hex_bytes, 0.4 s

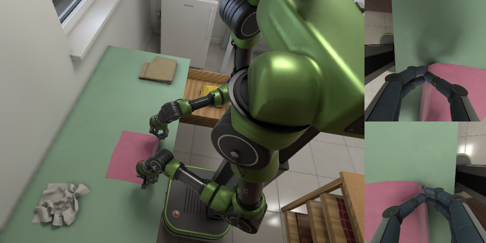R -28 994 597, 6 100 -1, 99 -6 -14, 0, tips 0 -6 143, 12 7 144, -12 7 145. L -63 995 357, 6 100 -1, -99 6 14, 0, tips 0 6 142, 12 -6 145, -12 -7 144. Base. Camera 1190, 8 82 57, 100 -9 0

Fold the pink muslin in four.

80F6886EC74080180AFFE8008008008008008008008008007F19896ED8C17FB7FDFFF8007F47F98008127FB800800800800800800
